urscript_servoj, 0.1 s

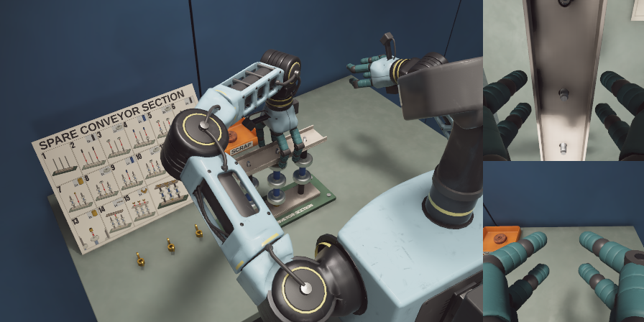R joints 26 33 -3 125 28 -80 108, 584 -278 291, 90 7 -44, 8 -100 -1, 30, tips 19 -23 131, 19 23 131, -19 24 131, -19 -23 131. L joints 113 13 -107 80 -65 83 66, 493 15 217, 0 0 -100, 100 7 0, 68, tips 19 42 131, 19 -42 131, -19 -42 131, -19 42 131. Torso joints 724. Base. Camera -211 439 941, 67 -31 -68, -45 -89 -4
servoj([0.4472, 0.5838, -0.0475, 2.1762, 0.4859, -1.3900, 1.8886]) # right
rq_move(187) # right
set_thumb([0.019, -0.023, 0.131]) # right
set_index([0.019, 0.023, 0.131]) # right
set_middle([-0.019, 0.024, 0.131]) # right
set_ring([-0.019, -0.023, 0.131]) # right
servoj([1.9798, 0.2276, -1.8752, 1.3944, -1.1388, 1.4480, 1.1535]) # left
rq_move(99) # left
set_thumb([0.019, 0.042, 0.131]) # left
set_index([0.019, -0.042, 0.131]) # left
set_middle([-0.019, -0.042, 0.131]) # left
set_ring([-0.019, 0.042, 0.131]) # left
set_torso([0.724])
set_base([0.000, 0.000, 0.0000])

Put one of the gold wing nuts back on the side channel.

rq_move(188) # right
set_index([0.019, 0.022, 0.131]) # right
set_middle([-0.019, 0.023, 0.131]) # right
servoj([1.9961, 0.2294, -1.8633, 1.3867, -1.1267, 1.4700, 1.1484]) # left
rq_move(132) # left
set_thumb([0.019, 0.030, 0.131]) # left
set_index([0.019, -0.030, 0.131]) # left
set_middle([-0.019, -0.030, 0.131]) # left
set_ring([-0.019, 0.030, 0.131]) # left
set_base([0.000, 0.000, -0.0005])
